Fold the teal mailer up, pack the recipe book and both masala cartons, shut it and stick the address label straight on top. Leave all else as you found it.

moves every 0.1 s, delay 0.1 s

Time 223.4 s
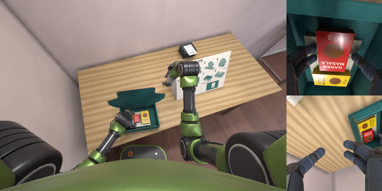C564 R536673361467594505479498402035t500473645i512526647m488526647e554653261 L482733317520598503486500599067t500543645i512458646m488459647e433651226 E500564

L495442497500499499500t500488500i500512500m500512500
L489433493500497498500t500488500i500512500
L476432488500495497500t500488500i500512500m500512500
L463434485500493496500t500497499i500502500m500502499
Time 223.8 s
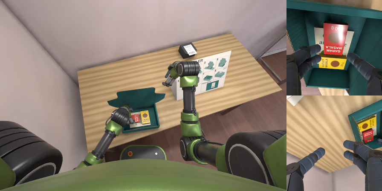C564 R536673361467594505479498402035t500473645i512526647m488526647e554653261 L479714316522598504484500599047t500532646i512468646m488468647e432650221 E500564

L454437486499493496500t500494499i500504500m500505499
L450438491498493497500t500499500i500501500m500501500
L449439500498494498500t500496500i500503500m500504500
L450441511498495499500t500500501i500503500m500502500
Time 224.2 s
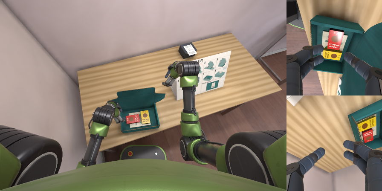C564 R536673361467594505479498402035t500473645i512526647m488526647e555653262 L465693313526596504476502597038t500527645i512472646m488472646e435646210 E500564

L453445525498496499500t500498500i500502500
L458452539498497499500t500501500
L468464555499499498500
L480477567500500497500t500501500
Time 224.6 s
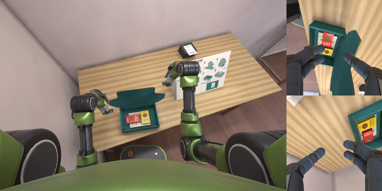C564 R536673362467594505479498402035t500473645i512526647m488526647e554653262 L449675322528596504471504596036t500527645i512474646m488474646e447650219 E500564

L493490574502500497500
L502498575503500497500
L507503566504500497500
L509505554503501497500
